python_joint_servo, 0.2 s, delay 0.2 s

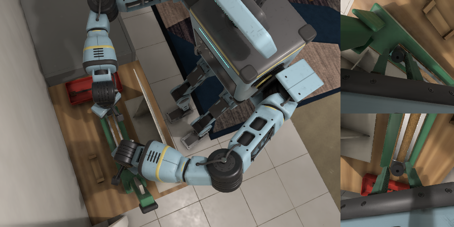R joints 102 22 -95 86 -96 82 -44, 513 -84 105, -1 1 -100, 95 32 -1, 36. L joints 118 20 -121 78 -76 66 71, 557 138 105, 0 2 -100, 31 -95 -2, 35. Torso joints 463. Base. Camera 637 288 1264, -27 -19 -94, -83 55 12
right.servo_j([1.776, 0.383, -1.652, 1.507, -1.673, 1.433, -0.759])
right.gripper.move(0.036)
left.servo_j([2.063, 0.342, -2.114, 1.364, -1.321, 1.150, 1.244])
left.gripper.move(0.035)
torso.move(0.463)
base.move(0.000, 0.000, 0.000)

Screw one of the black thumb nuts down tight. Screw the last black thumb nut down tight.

right.servo_j([1.776, 0.385, -1.651, 1.511, -1.675, 1.434, -0.740])
right.gripper.move(0.000)
left.servo_j([2.062, 0.343, -2.111, 1.366, -1.323, 1.150, 1.230])
left.gripper.move(0.000)
